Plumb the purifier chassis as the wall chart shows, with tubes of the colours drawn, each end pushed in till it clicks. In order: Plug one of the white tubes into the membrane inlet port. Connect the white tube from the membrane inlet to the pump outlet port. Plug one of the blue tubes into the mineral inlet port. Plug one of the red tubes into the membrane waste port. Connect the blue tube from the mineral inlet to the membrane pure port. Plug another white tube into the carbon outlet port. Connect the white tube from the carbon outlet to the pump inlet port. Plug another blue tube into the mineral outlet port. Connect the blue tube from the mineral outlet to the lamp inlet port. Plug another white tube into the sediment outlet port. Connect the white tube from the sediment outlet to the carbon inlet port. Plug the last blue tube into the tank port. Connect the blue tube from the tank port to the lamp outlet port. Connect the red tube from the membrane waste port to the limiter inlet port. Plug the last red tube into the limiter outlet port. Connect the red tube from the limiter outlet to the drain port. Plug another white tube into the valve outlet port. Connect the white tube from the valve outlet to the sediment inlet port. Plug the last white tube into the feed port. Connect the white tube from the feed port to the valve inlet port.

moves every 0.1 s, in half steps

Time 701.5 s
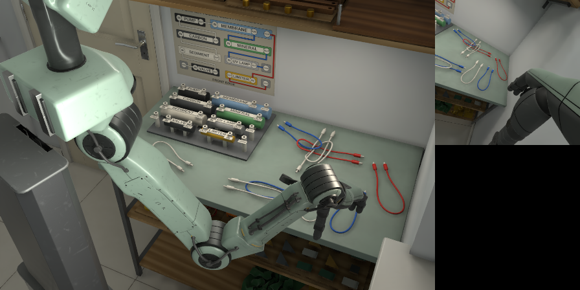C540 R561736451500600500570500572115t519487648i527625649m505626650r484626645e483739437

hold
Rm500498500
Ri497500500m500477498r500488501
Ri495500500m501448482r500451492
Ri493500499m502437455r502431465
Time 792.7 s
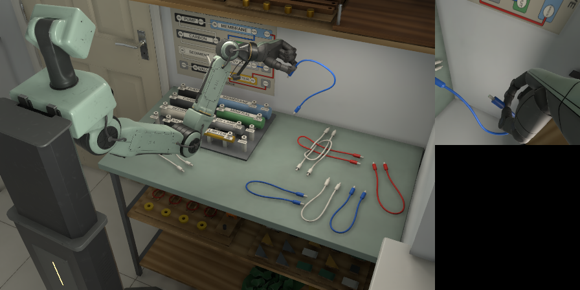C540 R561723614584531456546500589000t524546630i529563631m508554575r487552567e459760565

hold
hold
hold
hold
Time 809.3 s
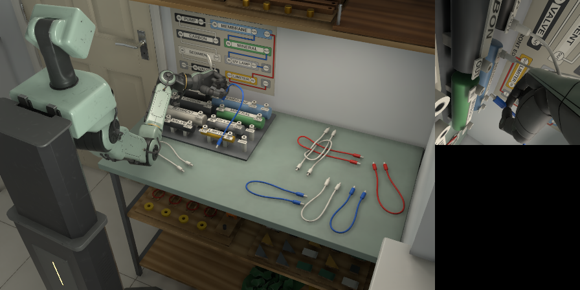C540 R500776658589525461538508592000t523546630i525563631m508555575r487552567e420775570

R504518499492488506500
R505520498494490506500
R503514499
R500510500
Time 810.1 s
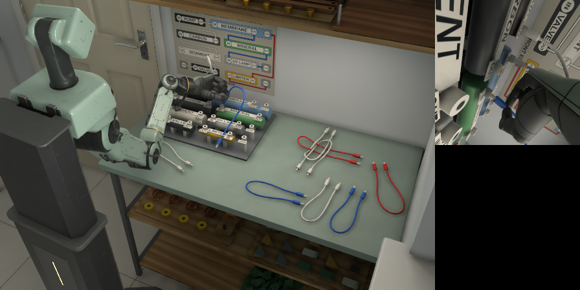C540 R501781658590526466532512594000t523546630i525563631m508555575r487552567e421777568

R488500498506504477500t501515492i503487492
R484500499506504470500t501517490i503485490
R484502497505504472500t502519489i504483489
R487502500508504490500t502522487i504481487
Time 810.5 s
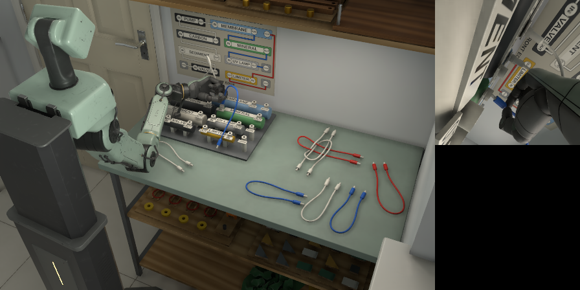C540 R498780657593510464536502593000t523546630i525563631m508555575r487552567e418779566

R493500502509506511500t503524485i505479485
R497500503510508520500t503526483i505477483
R495500502511508523500
R494500504511506523500
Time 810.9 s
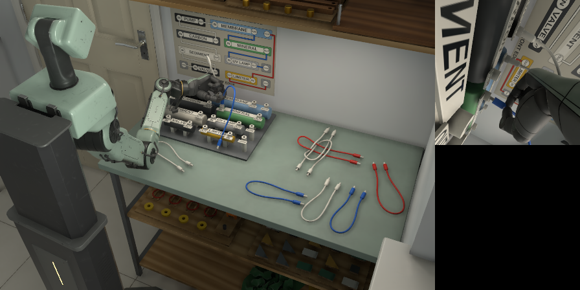C540 R497780657589524461541499591000t523546630i525563631m508555575r487552567e418777569

R492498504511506523500
R492500504511506523500
R494500504511506523500
R496500505507504515500
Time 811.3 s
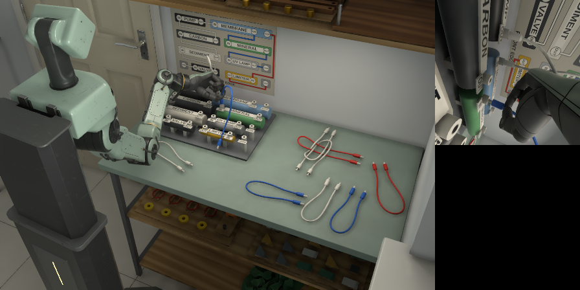C540 R496780657581542459545499589000t523547630i525562631m508555575r487552567e419774571

hold
hold
R495502502
hold
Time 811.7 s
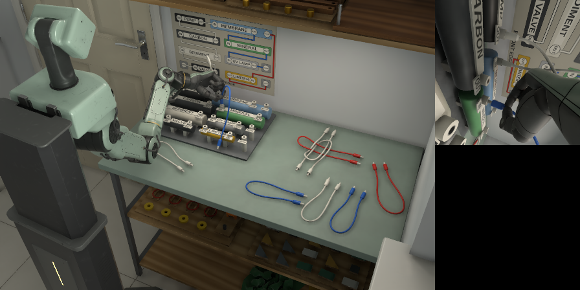C540 R496780657580544459546499589000t523547630i525562631m508555575r487552567e420774572

hold
hold
hold
R499502502
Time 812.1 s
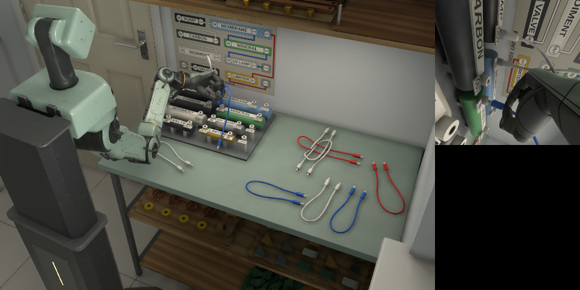C540 R496780657580544459545499589000t523547630i525562631m508555575r487552567e420774572

hold
hold
hold
R497504503i505478484
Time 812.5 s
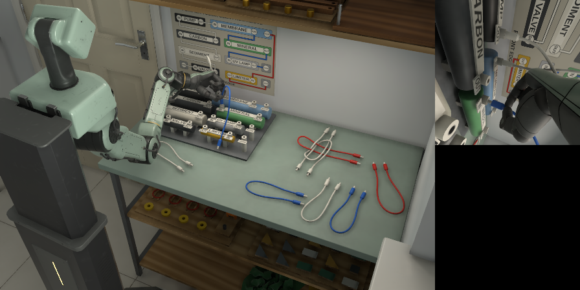C540 R496780657580544459546499589000t523547630i525562631m508555575r487552567e420774572

R494508504t503523485i504480486
R494514504t503522485m500499501r500500501
R494522504t503521486i504481487
R494528504t503520487i504482488m500499502
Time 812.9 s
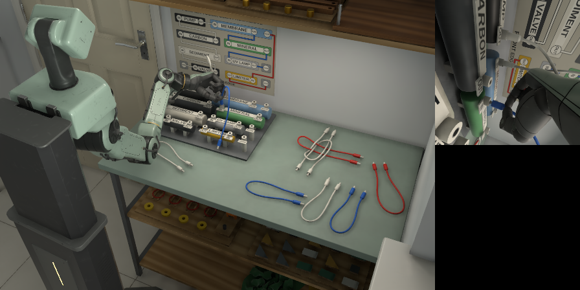C540 R496782657580544460546499589000t523547630i525562631m508554576r487552568e420774571

R497528503r500499501
R499530502t503521486i504481487
R497532503
R494528506t503522485i504480486
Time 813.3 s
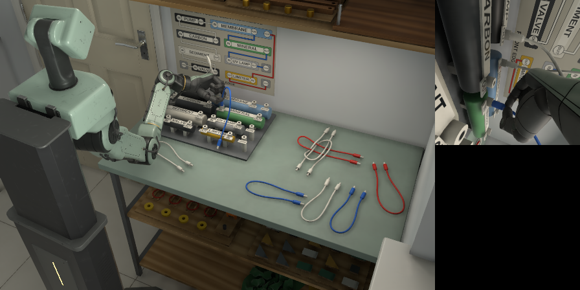C540 R496783657580544460546498589000t522547630i525563631m508553577r487551569e420774571

R490530505
Rt504523484i505479485
hold
R494530504t504524484m500501499r500501500
R494520504t504524483i505478484r500501499
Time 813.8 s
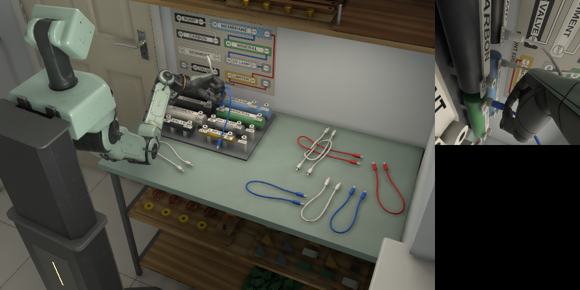C540 R496783657580544460546498589000t522547630i525563631m508553577r487551569e420774571

R494512504497500501500t504525483
R494506504t504526482i505477483
R492502504m500500499
R495502502
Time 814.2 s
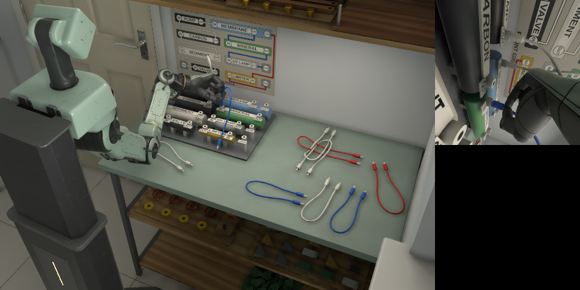C540 R496783657580544459546499589000t523547630i525563631m508554576r487552568e420774572

R495502502i505477483
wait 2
Rt503522484i504480485m500500501
Rt501509492i501494493m500499506r500498505
Rt500493498i499510499m500501509r500497508
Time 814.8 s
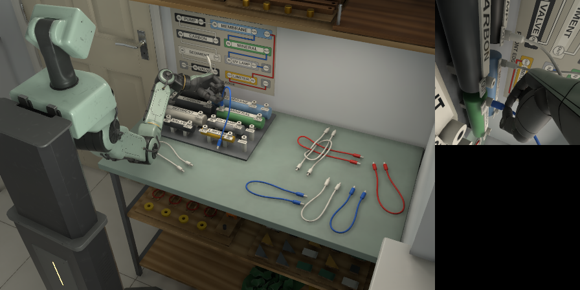C540 R496783657580543459546499589000t522547630i525563631m508554578r487551569e420774571

Rt500487500i498516500m500499511r500499507
Rt500486501i498515500r500499507
Rt500491501i499508501m500499505
Rt500498499i500502500
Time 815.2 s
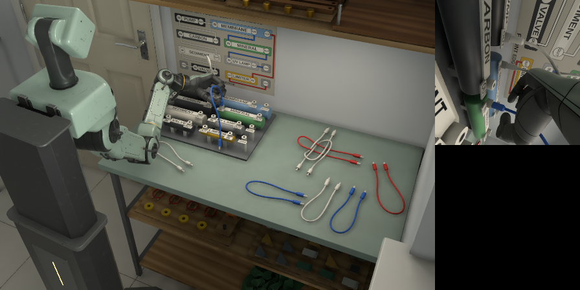C540 R495783658580544459546499589015t523533630i523580630m508553589r487549579e419774571

Ri500499500
hold
hold
hold
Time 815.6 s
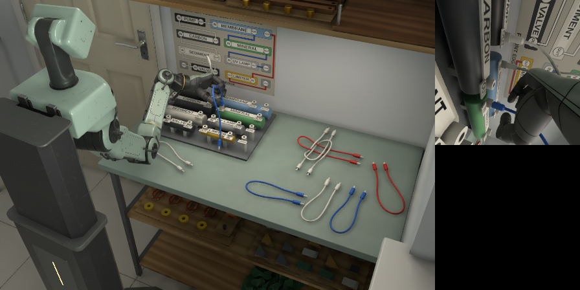C540 R495783658580544459546499589014t522533628i523579630m508553590r487548579e419774571

R496498501501500503500
R491494501503500503500
R487492502506500506500
R481492500509500510500
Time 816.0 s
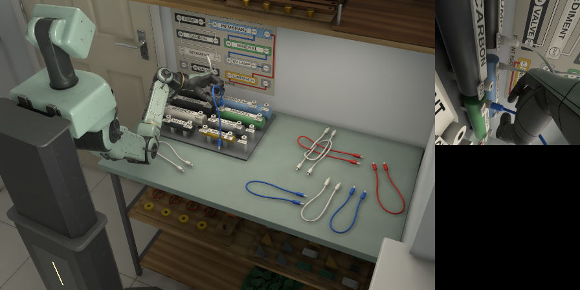C540 R493782658578548461546498589014t522533628i523579630m508553590r487548579e419774571

R473490497514500513500
R464486494517500518500
R455482491520500522500
R445480487521502524500
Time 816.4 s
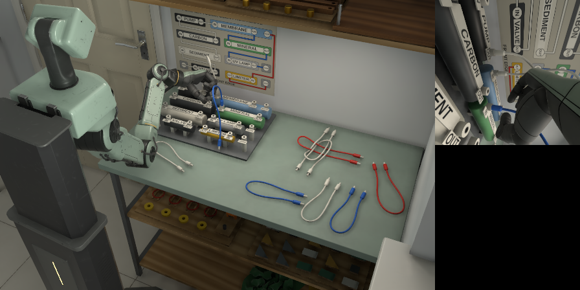C540 R484780657570564469546492588014t522533628i523579630m508553590r487548579e417776569

R439482487523502527500
R432480487524502529500
R431480487521502531500
R428480488521502532500
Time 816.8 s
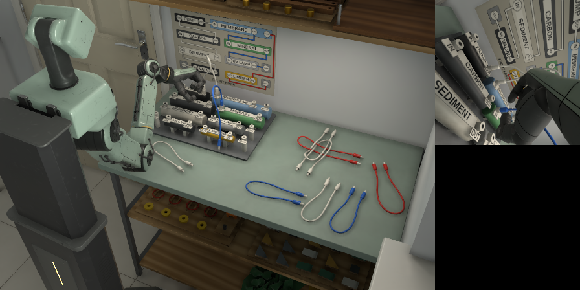C540 R468776655554582482549487586014t522533628i523579630m508553590r487548579e415779567

R425480489521502532500
R423480490519502532500
R420480492518502534500
R417480495517502536500
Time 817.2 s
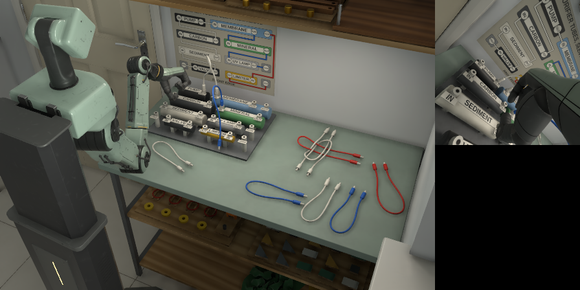C540 R450772653533594495553486584014t522533628i523579630m508553590r487548579e412780566

R414482498515502535500
R411482501515502535500
R408482504513502536500
R404484507512502538500
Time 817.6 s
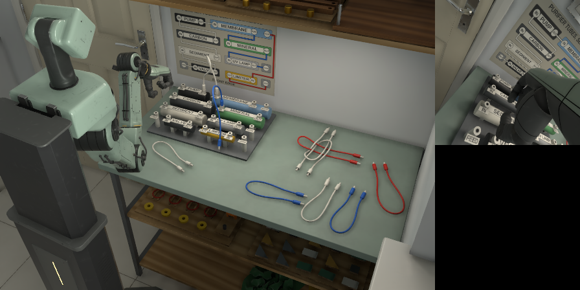C540 R429769654507600506557491582014t522533628i523579630m508553590r487548579e409779567

R403488511510502537500
R404492514509500535500
R408498515509500535500
R421508515508500532500
